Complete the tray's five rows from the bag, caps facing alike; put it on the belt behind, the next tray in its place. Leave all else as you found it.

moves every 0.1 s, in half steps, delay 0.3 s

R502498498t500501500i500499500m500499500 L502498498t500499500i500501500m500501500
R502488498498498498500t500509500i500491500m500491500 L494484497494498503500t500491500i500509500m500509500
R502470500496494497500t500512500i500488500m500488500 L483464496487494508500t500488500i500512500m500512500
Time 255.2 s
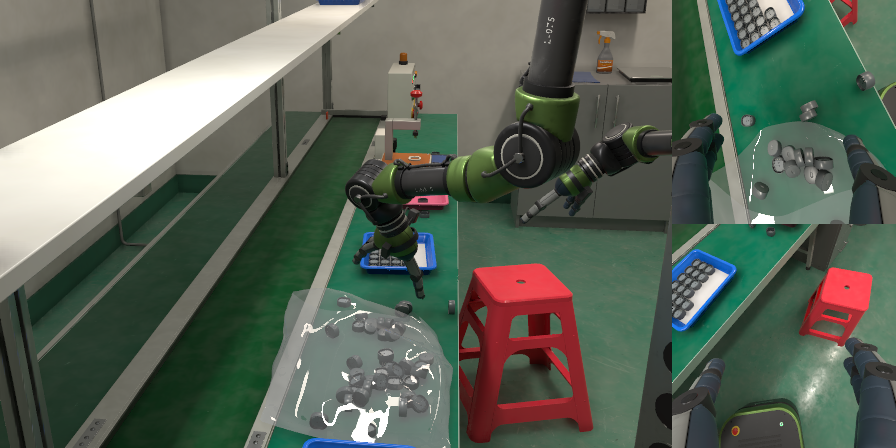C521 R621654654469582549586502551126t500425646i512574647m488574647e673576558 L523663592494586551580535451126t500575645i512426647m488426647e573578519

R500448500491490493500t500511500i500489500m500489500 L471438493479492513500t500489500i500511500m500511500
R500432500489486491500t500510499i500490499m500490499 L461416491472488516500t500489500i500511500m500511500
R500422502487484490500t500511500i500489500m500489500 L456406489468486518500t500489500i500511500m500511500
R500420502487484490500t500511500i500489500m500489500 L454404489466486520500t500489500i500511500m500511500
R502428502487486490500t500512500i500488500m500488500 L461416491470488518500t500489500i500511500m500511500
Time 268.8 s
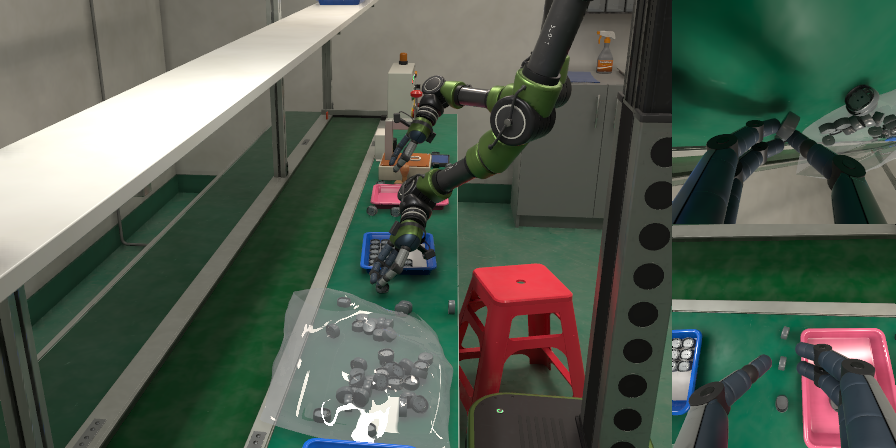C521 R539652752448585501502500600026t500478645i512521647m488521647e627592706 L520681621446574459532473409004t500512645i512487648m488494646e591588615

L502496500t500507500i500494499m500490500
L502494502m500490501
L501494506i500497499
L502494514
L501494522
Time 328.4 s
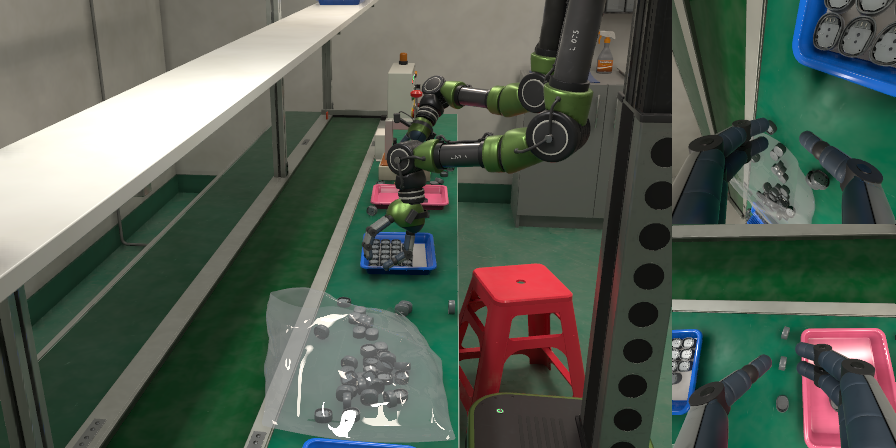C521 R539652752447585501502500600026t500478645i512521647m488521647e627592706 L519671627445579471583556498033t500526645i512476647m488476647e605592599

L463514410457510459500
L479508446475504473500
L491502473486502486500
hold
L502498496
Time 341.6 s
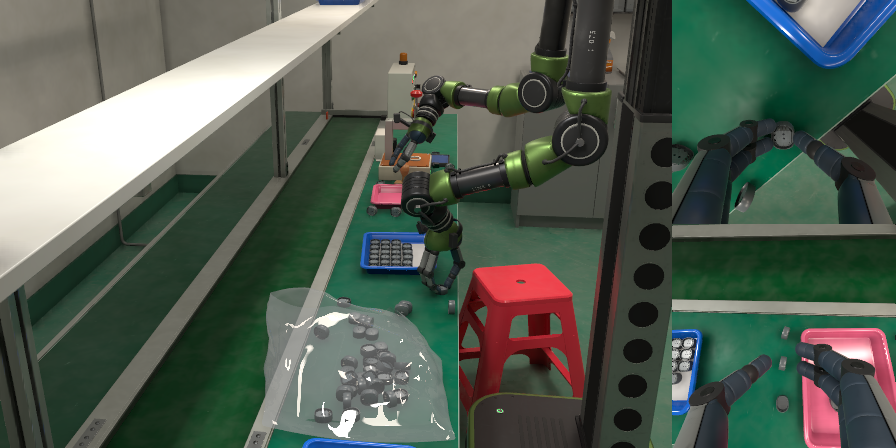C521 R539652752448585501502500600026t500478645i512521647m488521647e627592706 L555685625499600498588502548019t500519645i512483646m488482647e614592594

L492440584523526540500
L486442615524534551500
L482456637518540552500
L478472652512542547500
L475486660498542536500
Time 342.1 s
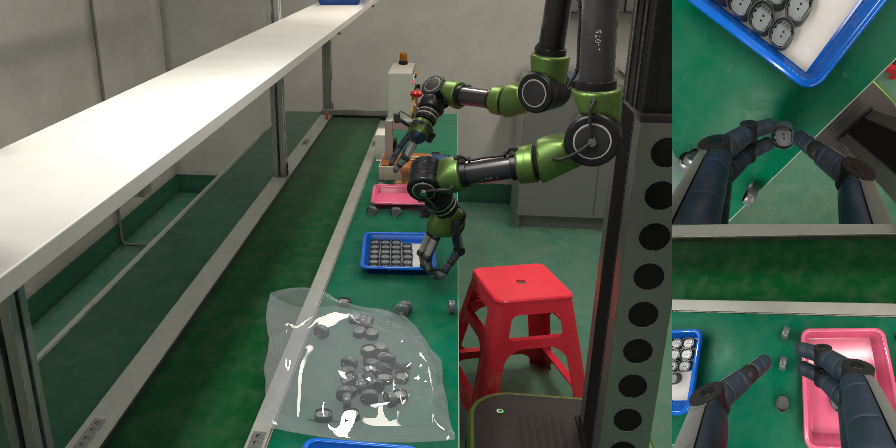C521 R539652752447585501502500600026t500478645i512521647m488521647e627592706 L554677632487599506590509542019t500519645i512483646m488482647e621592591

L474496666487542528500
L474506666473540513500
L473514662464538502500
L477520644459532493500
L481524621458526487500
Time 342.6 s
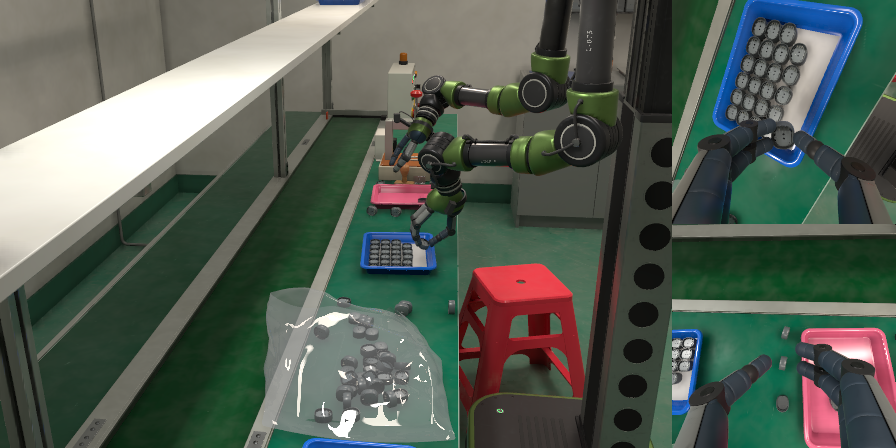C521 R539652752448585501502500600026t500478645i512521647m488521647e627592706 L549671661462591518592535517019t500519645i512483646m488482647e615592592

L485522594464520484500
L490516566470514484500
L495508539480510488500
hold
L500500504496502497500
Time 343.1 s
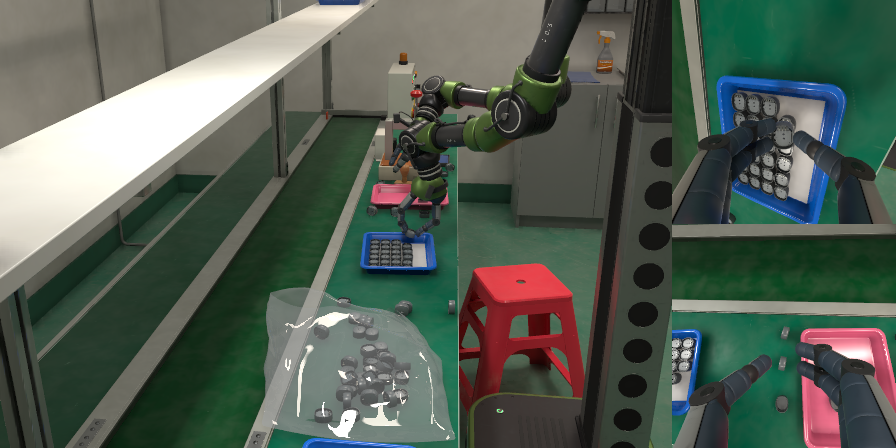C521 R539652752448585501502500600026t500478645i512521647m488521647e627592706 L544676689467594501594533488019t500519645i512483646m488482647e592585624

hold
hold
hold
L502498498
hold
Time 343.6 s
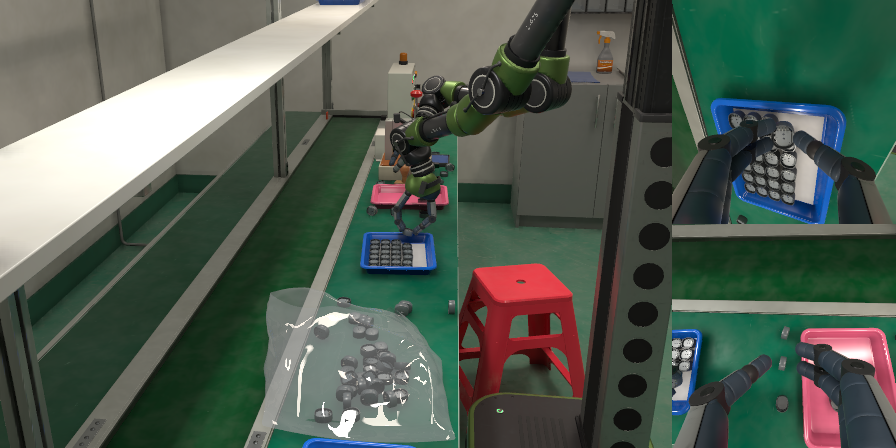C521 R539652752448585501502500600026t500478645i512521647m488521647e627592706 L543677694472596494595527481019t500519645i512483646m488482647e584577637

hold
L501508494510510501500
L501518492518518502500t500494498m500507497
L501528490522520501500
L499528494518516502500
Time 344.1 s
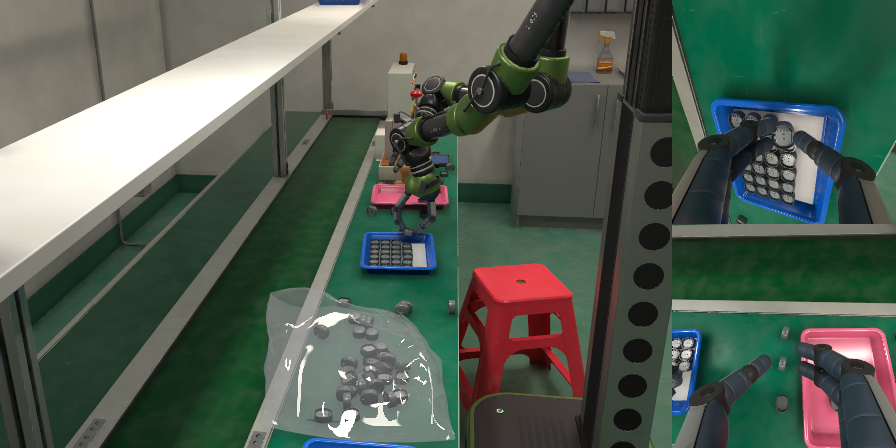C521 R539652752447585501502500600026t500478645i512521647m488521647e627592706 L543677694472596494595526481019t500519645i512483646m488482647e584577637

L500524496512510501500
L502518498t500495499i500504499m500504499
Lt500498500i500501500m500501500
L502504498t500501500i500499500m500499500
Lt500502500i500498500m500498500
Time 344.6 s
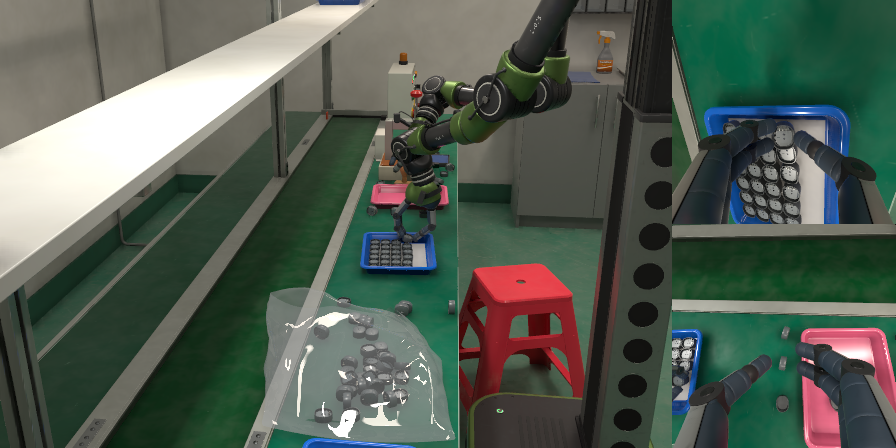C521 R539652752447585501502500600026t500478645i512521647m488521647e627592706 L543682693472596507592529475019t500519645i512483646m488482646e586581632

hold
hold
hold
Li500497500m500499500
hold
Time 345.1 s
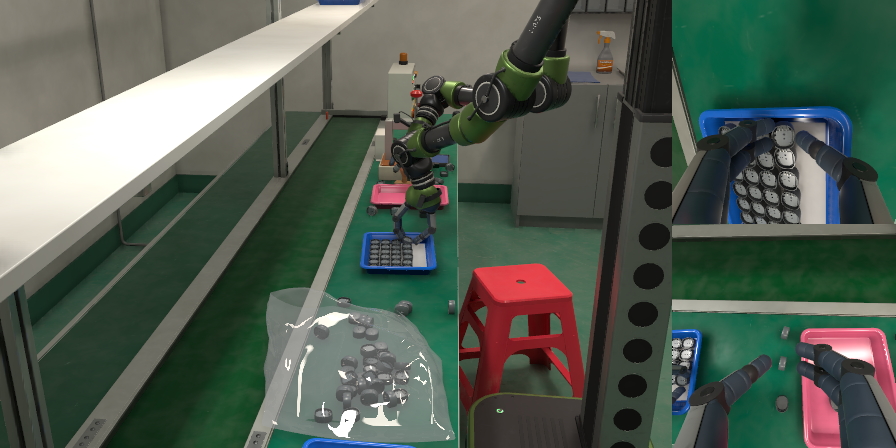C521 R539652752447585501502500600026t500478645i512521647m488521647e627592706 L543683694472596509592530474023t500521645i512482647m488480646e585580632

Lt500501500
Lm500499500
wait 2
L502484496
L499468492502498502500t500505500i500496500m500495500
L491454473504488502500
L481446446507476505500t500504500i500496500
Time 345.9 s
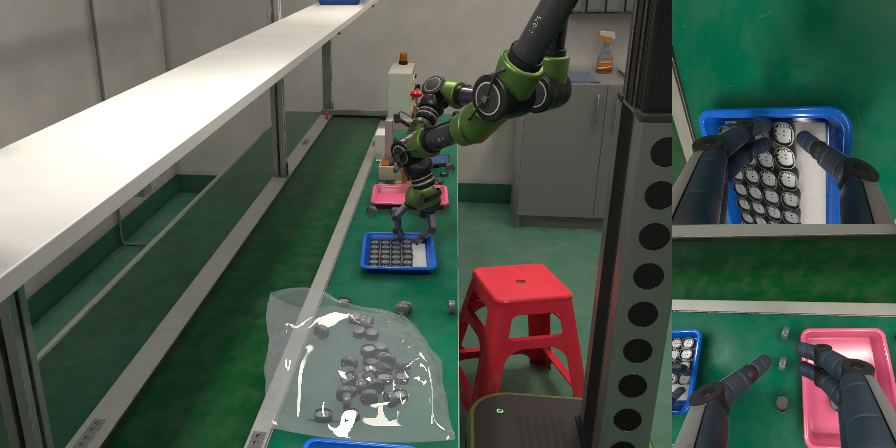C521 R539652752447585501502500600026t500478645i512521647m488521647e627592706 L543683693472596509592530474027t500522645i512478647m488479646e585580632

L469446407511462507500
L457452376515450510500
L448466351520442512500
L444478340522438511500
L444490336524436513500
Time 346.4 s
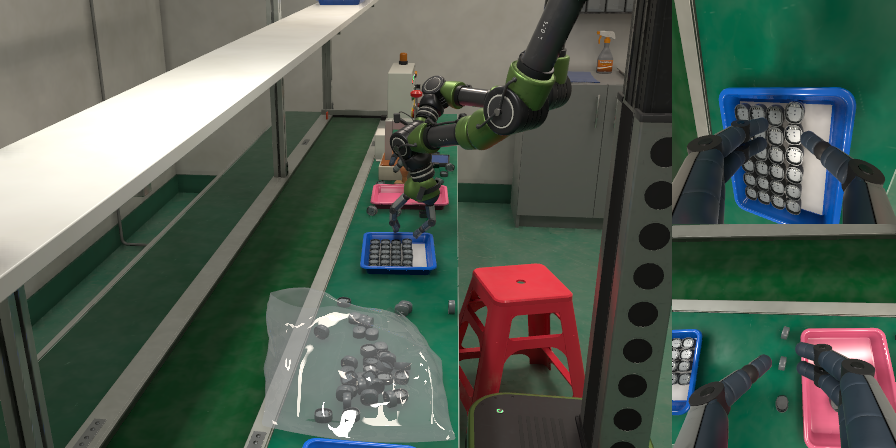C521 R539652752447585501502500600026t500478645i512521647m488521647e627592706 L540675687469595509594532484036t500527645i512474647m488474646e591586621

L442496336526436513500
L442500336528436515500
L441500334528436515500
L441500334530438514500
L441502334530438514500
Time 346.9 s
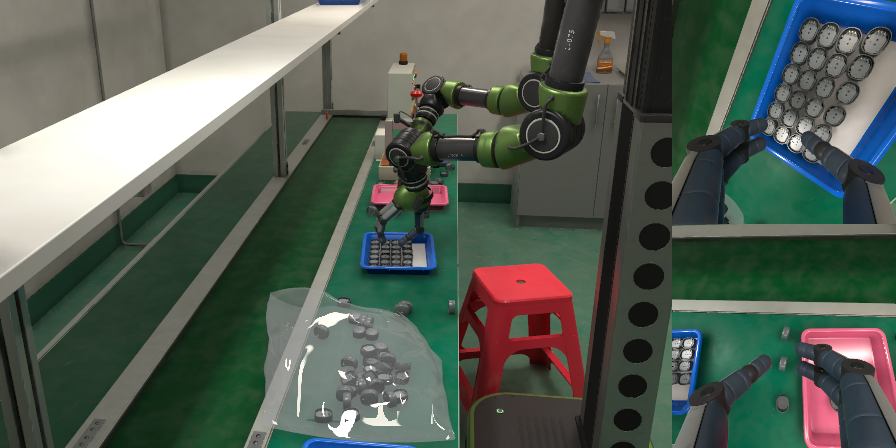C521 R539652752447585501502500600026t500478645i512521647m488521647e627592706 L529671657459591508589537528036t500527645i512474647m488474646e604592600

L441504334532440514500
L442506336534440516500
L442514338534442516500
L445520348532446514500
L454520371528454513500
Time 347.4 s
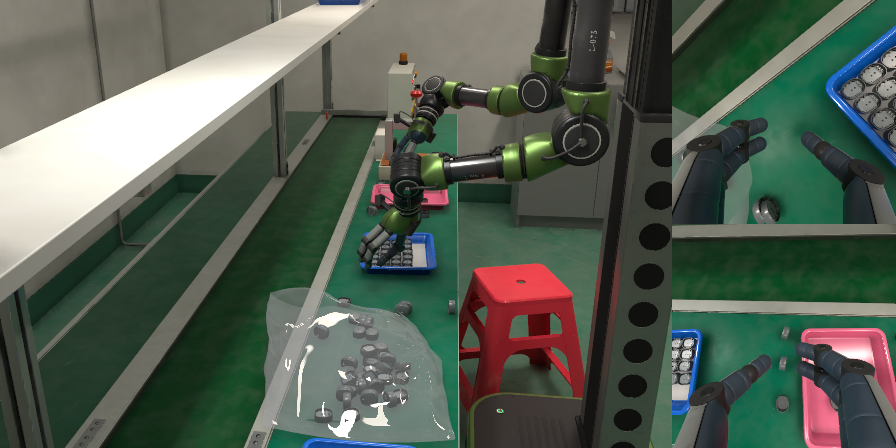C521 R539652752447585501502500600026t500478645i512521647m488521647e627592706 L516671624449586507565533569036t500527645i512474647m488474646e615592594

L466518401521466509500
L481510440513478506500
hold
hold
hold
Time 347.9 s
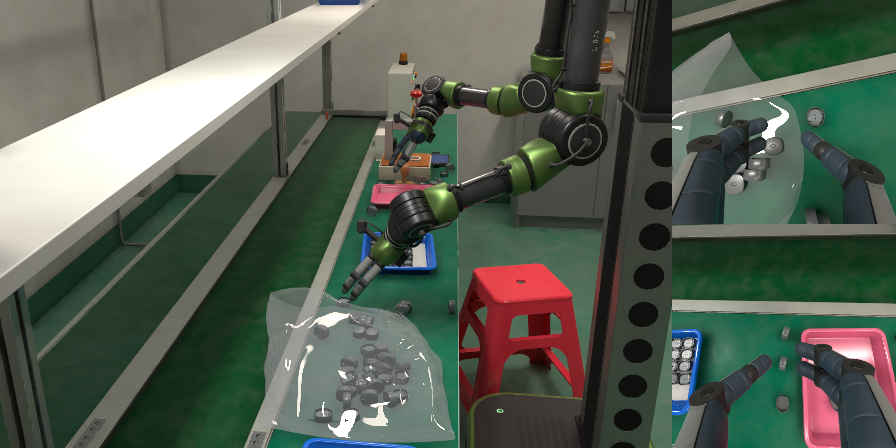C521 R539652752447585501502500600026t500478645i512521647m488521647e627592706 L505674597440579506534519592036t500527645i512474647m488474646e610592594

hold
L500516498497506490500
L498534496496512482500
L495546495495516478500
L497550494498514480500
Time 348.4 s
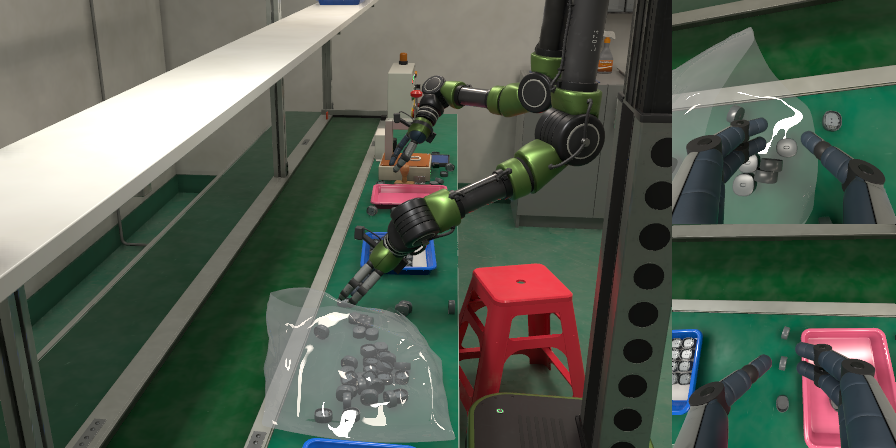C521 R539652752447585501502500600026t500478645i512521647m488521647e627592706 L504675593438578505529517594036t500527645i512474647m488474646e609592594

L500542496498510486500
L502530498
L502516500
hold
hold
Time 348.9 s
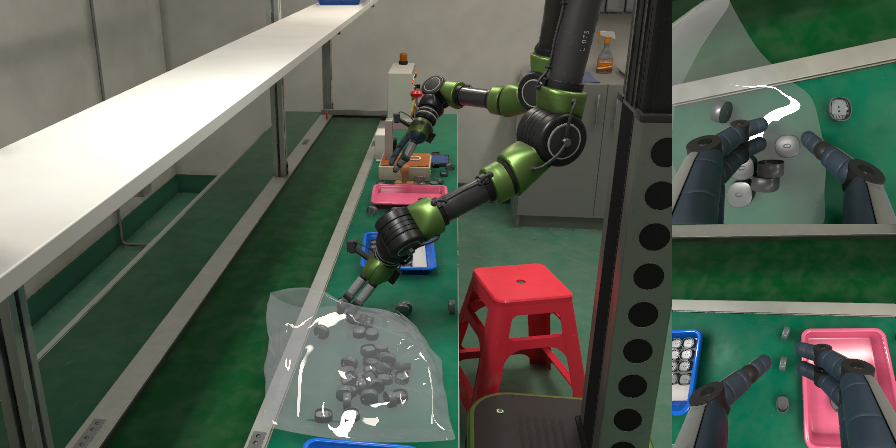C521 R539652752448585501502500600026t500478645i512521647m488521647e627592706 L503683592448585508539515591036t500527645i512474647m488474646e599591591

Lt500496500i500504500m500504500
Li500505500
Lt500496500i500505500m500504500
Lt500496500i500505500m500504500
Lt500496500i500504500m500504500
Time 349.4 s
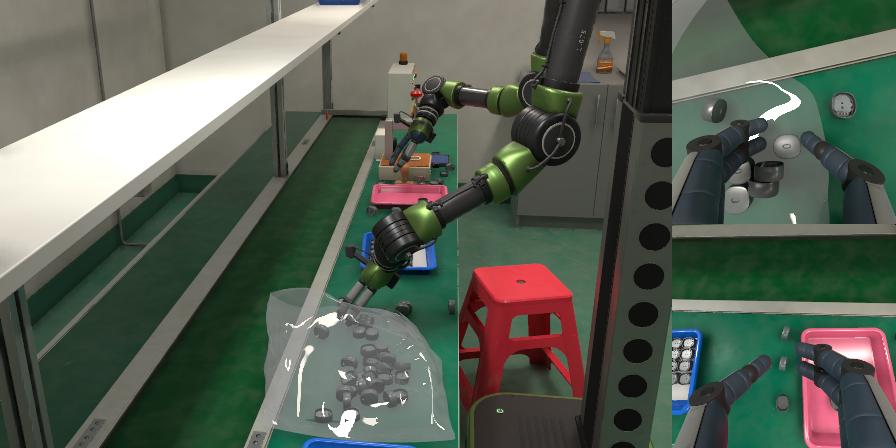C521 R539652752447585501502500600026t500478645i512521647m488521647e627592706 L503685592449586509540515590035t500527645i512474647m488474646e597591591

Lt500499500i500501500m500500501
Lt500496499i500503499m500503499
Lt500492497i500506498m500506498
Lt500491497m500507498
Lt500494498i500504499m500505498
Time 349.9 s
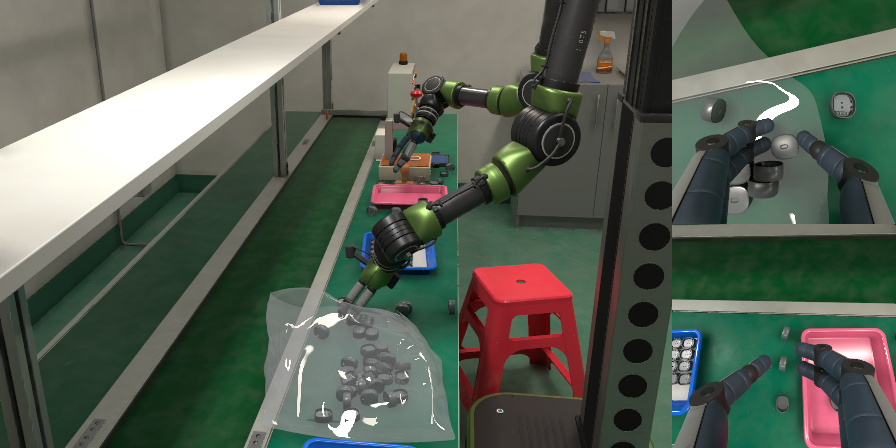C521 R539652752447585501502500600026t500478645i512521647m488521647e627592706 L503685592449586509540515590025t500522645i512481647m488479647e597591591

L502498500t500498500i500499500m500504499
Li500498501m500504499
hold
hold
L502486500
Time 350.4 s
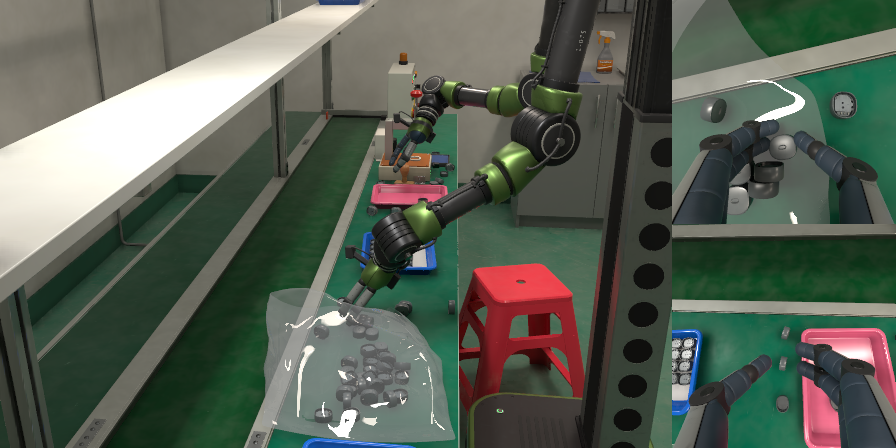C521 R539652752448585501502500600026t500478645i512521647m488521647e627592706 L503685592449586508540515590020t500519644i512486645m488478646e597591591

L502472500
L502452500
L500438500
L500436500
L502446500
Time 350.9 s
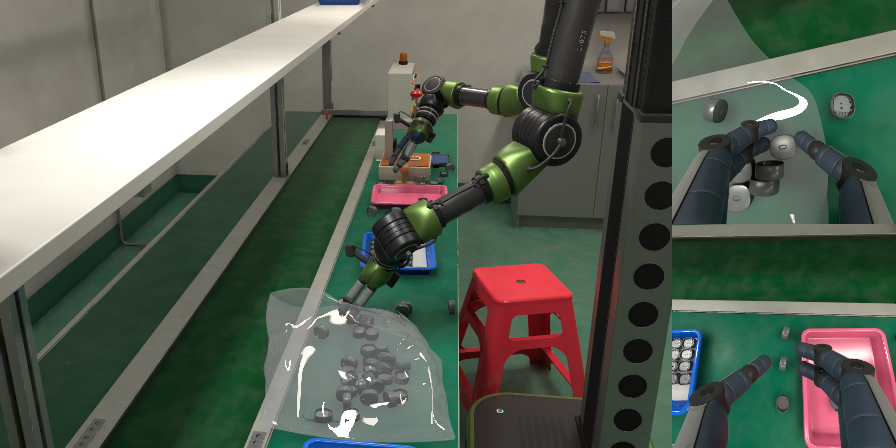C521 R539652752448585501502500600026t500478645i512521647m488521647e627592706 L503684592449586508540515591022t500520645i512484646m488478646e598591591

L500464500
L502482500
hold
hold
hold
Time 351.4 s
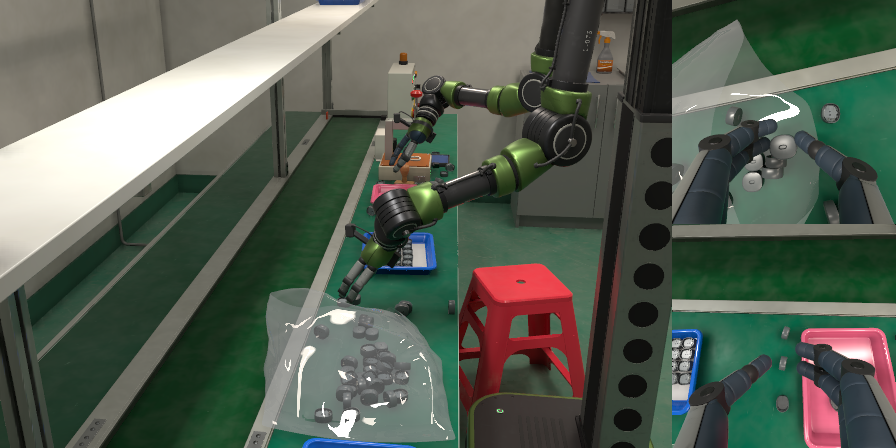C521 R539652752447585501502500600026t500478645i512521647m488521647e627592706 L503673592449586508540515590022t500520645i512484646m488479646e603592592

L514498512486526498500
L527498525469552496500t500498500
L541498539453582494500
L552498548444600491500
L557496552442614489500
L559496555442620487500
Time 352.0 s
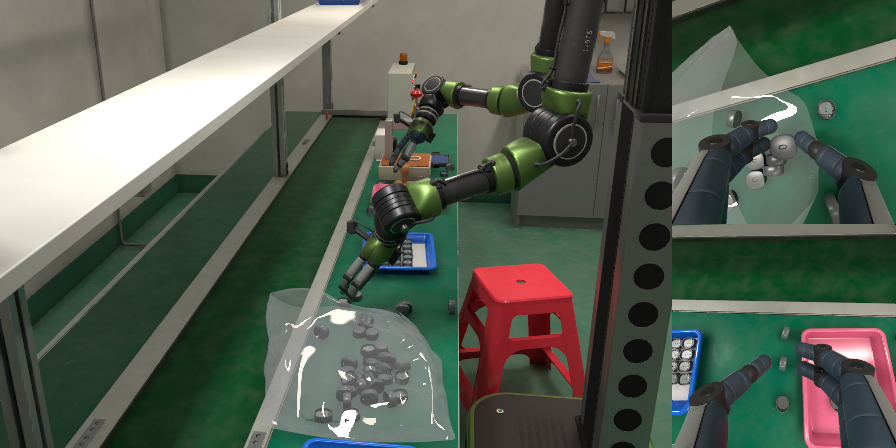C521 R539652752448585501502500600026t500478645i512521647m488521647e627592706 L505672594451587508549520585022t500520645i512484646m488479646e603592593

L559498555444622487500
L559498555448624486500t500496499i500501500m500505499
L559502553452626486500
L559504553456626485500t500495498i500502499
L559510553460628485500m500506498
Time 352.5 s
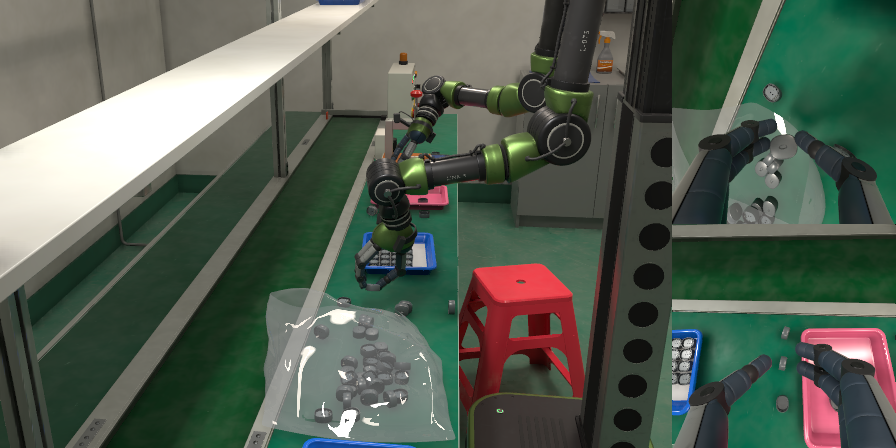C521 R539652752448585501502500600026t500478645i512521647m488521647e627592706 L516672604462592506592536516022t500520645i512484646m488479646e604592595

L559516553462628484500m500506499
L557522552466630484500t500496499i500501500m500507499
L554526550470626484500
L549532542476612485500
L543536535482592486500
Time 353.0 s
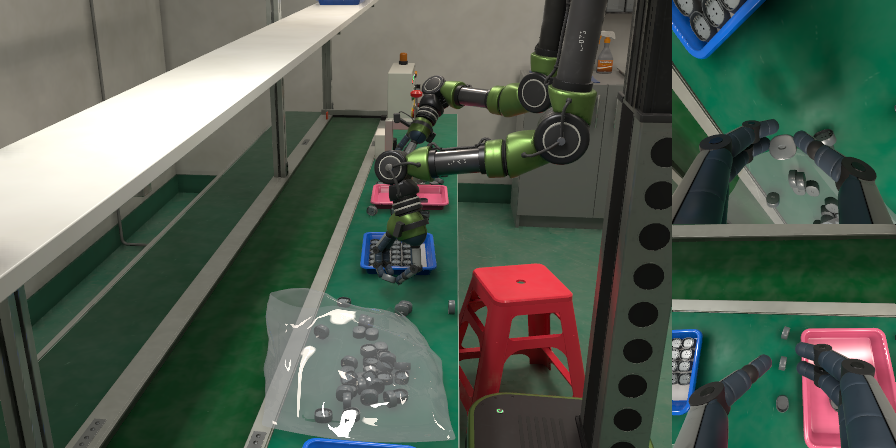C521 R539652752448585501502500600026t500478645i512521647m488521647e627592706 L528674615476597504569520430020t500519645i512486645m488478647e607592596

L529540525491562491500
L520542514495536495500t500498499i500499500m500506498
L513534506t500499500i500498501
L508524503
L510514503503502494500t500498500m500504499
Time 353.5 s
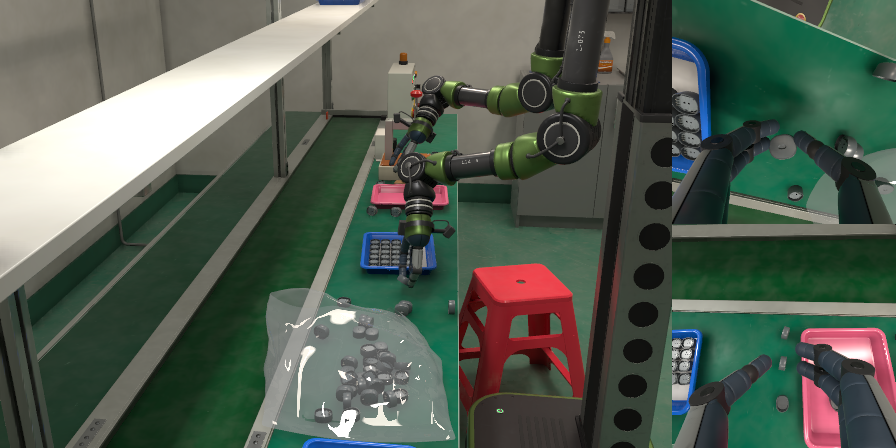C521 R539652752448585501502500600026t500478645i512521647m488521647e627592706 L537680623488599501504501400020t500519645i512487645m488478647e610592596

L514508502506500483500t500497499
L519506504511500471500
L519506504512500464500m500503499
L512504503509500471500t500500501m500501500
Lt500506501i500493500m500494500
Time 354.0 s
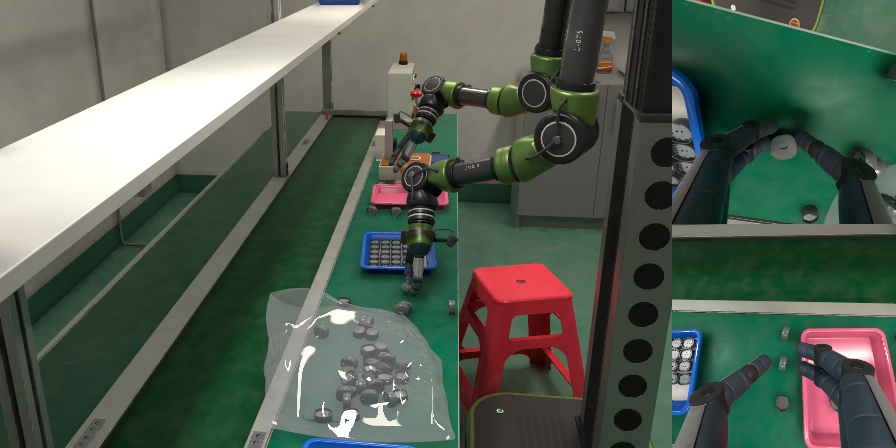C521 R539652752448585501502500600026t500478645i512521647m488521647e627592706 L539685624492600502497502400021t500520645i512485646m488479647e609592597

Lt500508501i500491500m500492500
Lt500515500i500487500m500489500
Lt500517501m500493500
L506502497t500517501i500493500
Lt500513501
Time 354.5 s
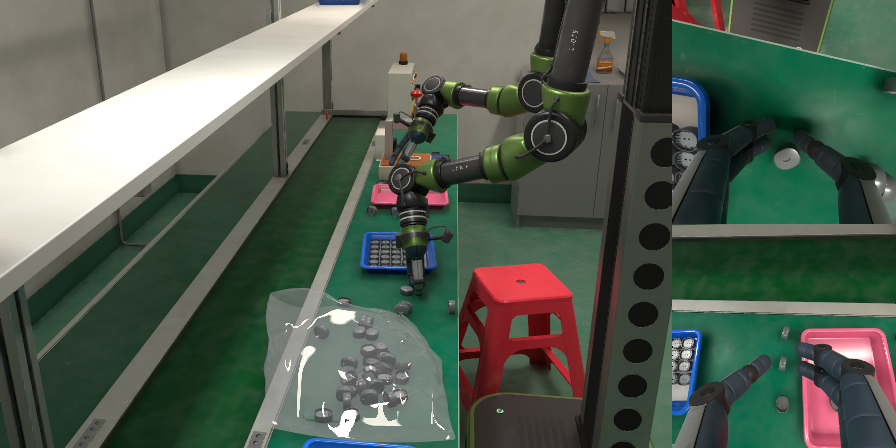C521 R539652752448585501502500600026t500478645i512521647m488521647e627592706 L542686625509599507498507400024t500520645i512481646m488477647e604592599

Lt500511501
hold
hold
Lt500506501
hold
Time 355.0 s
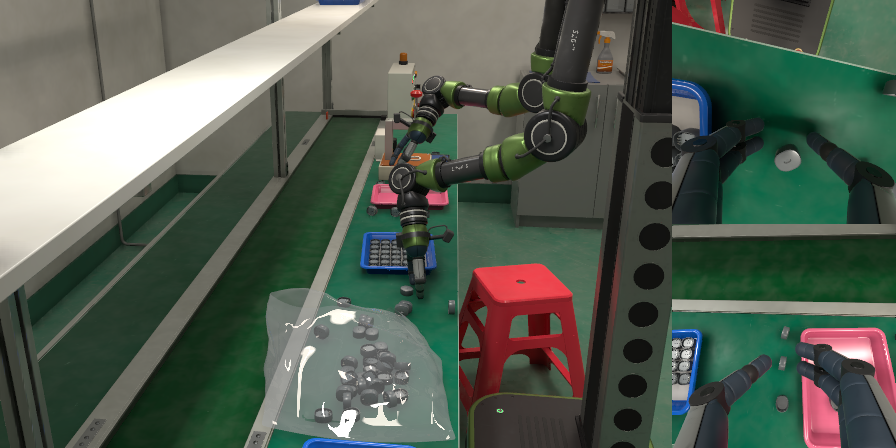C521 R539652752447585501502500600026t500478645i512521647m488521647e627592706 L542686626509599506498507400047t500534645i512470646m488471647e604592599

Lt500505502
Lt500504502
hold
Lt500503501
L498502496t500503501
L488494497
L478486499t500502501
L470480502502500500500
L469480510t500496499
L466486522t500495499
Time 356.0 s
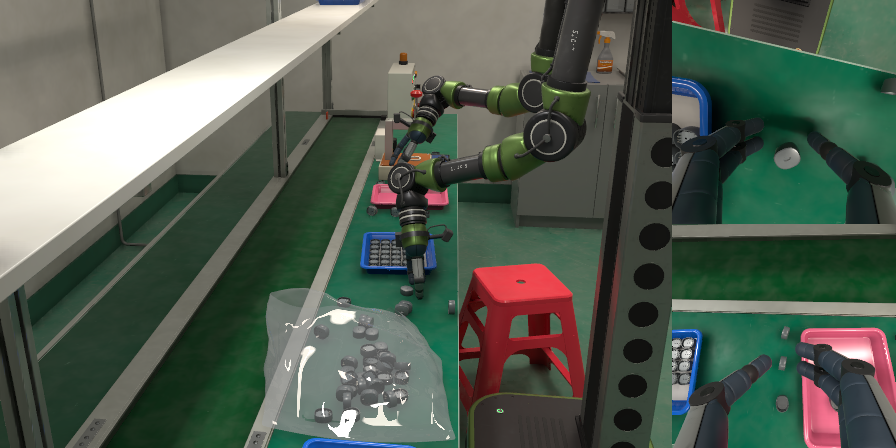C521 R539652752447585501502500600026t500478645i512521647m488521647e627592706 L541685625509599506498506400048t500536646i512470646m488471647e604592599

L476492531
L495496529
L513498523
L526498515
L529496511
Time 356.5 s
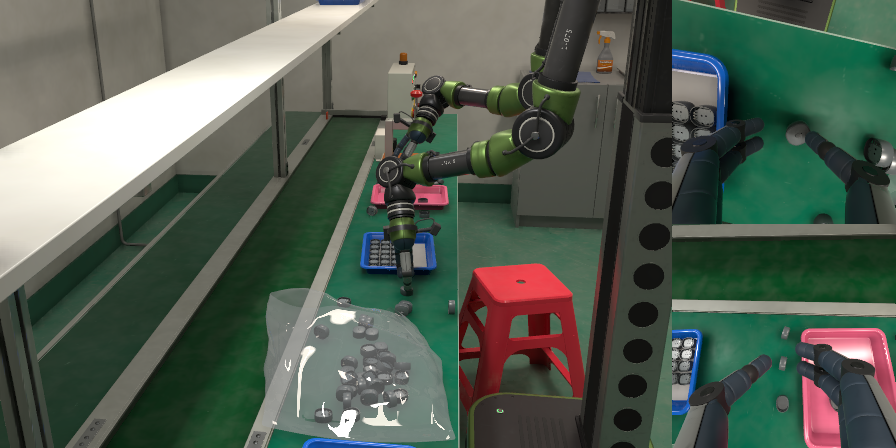C521 R539652752448585501502500600026t500478645i512521647m488521647e627592706 L535682629510599507498507400044t500532646i512470646m488471647e599591602

L531496506
L527488505
L523474503502500504500
L520464498506504517500
L521462487513510543500
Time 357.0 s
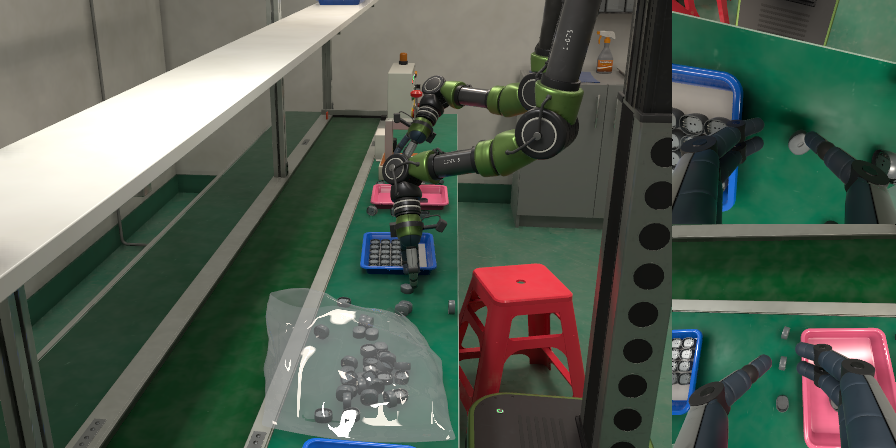C521 R539652752447585501502500600026t500478645i512521647m488521647e627592706 L540682632510599507498507400044t500531646i512470646m488471647e601591602

L525470475521516570500t500498500m500501500
L526478465525520594500t500495499i500503500m500504500
L526484465528520597500t500499500i500501500m500501500
L521490471525518586500t500496499i500503500m500503500
L514494482517512560500t500499500m500501500
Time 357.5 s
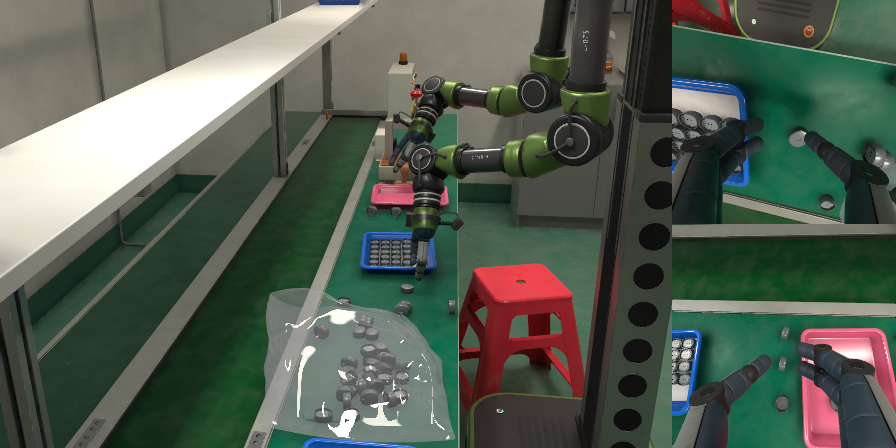C521 R539652752448585501502500600026t500478645i512521647m488521647e627592706 L543676630486598514490513401043t500531646i512470646m488471647e615592593

L507496491510508535500t500497500m500502500
Lt500500501m500501500
hold
L502500500t500501500
Lm500499500
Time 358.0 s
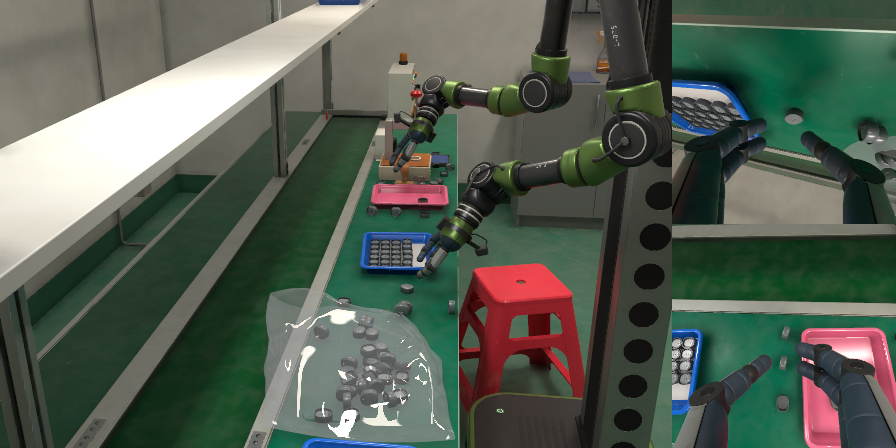C521 R539652752447585501502500600026t500478645i512521647m488521647e627592706 L545674626446579529474517405036t500527645i512473646m488474646e633587573

L500500498500502500500t500498499i500503500m500502500
L489502495500518500500t500496499i500501500
L479504491502536498500t500498500i500502500
L468506486502550500500t500498500m500502500
L466504486502556502500t500500501m500501500
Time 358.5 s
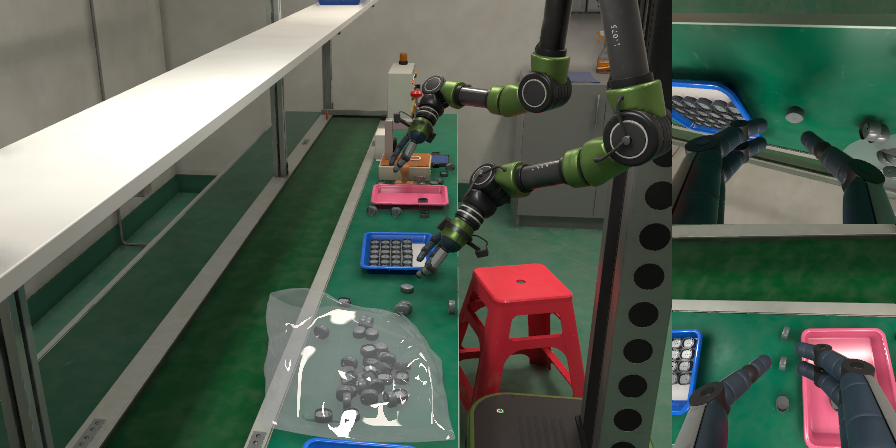C521 R539652752447585501502500600026t500478645i512521647m488521647e627592706 L545674626445578530473517405035t500527645i512474646m488475646e634587572

L470502487502548504500t500498500i500502500m500502500
L476500489503536506500t500501500i500501500m500499500
Lm500499500
hold
hold
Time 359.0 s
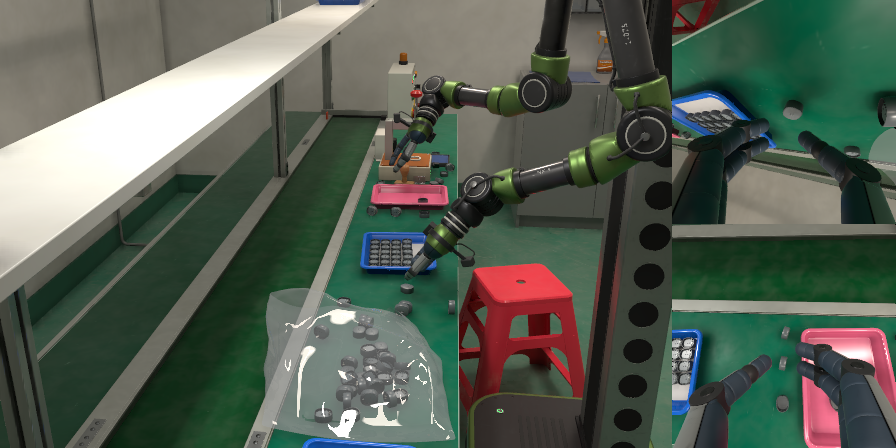C521 R539652752447585501502500600026t500478645i512521647m488521647e627592706 L539675624458578547444518419030t500524645i512476646m488477646e641587580

hold
hold
L496514502500498498500i500499500
L491530507502496498500
L487544512502494498500
L487548512502494498500
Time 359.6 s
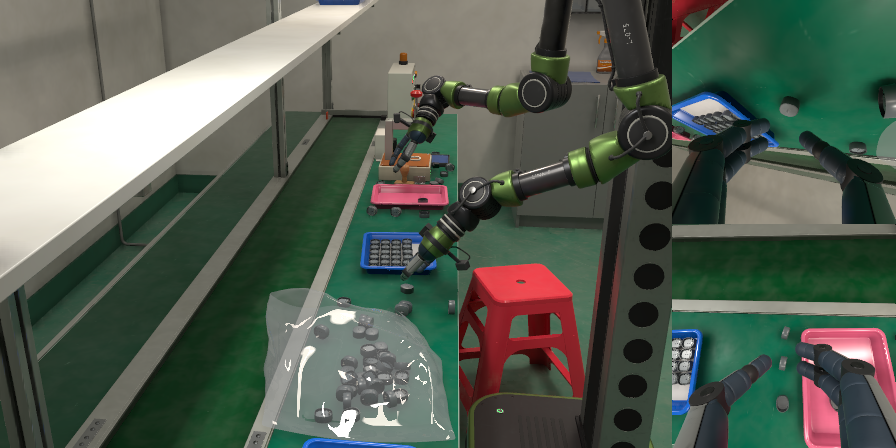C521 R539652752447585501502500600026t500478645i512521647m488521647e627592706 L538675624460577549439518423032t500525645i512476646m488476646e641587584

L491540511
L495528509
L498516504
hold
hold
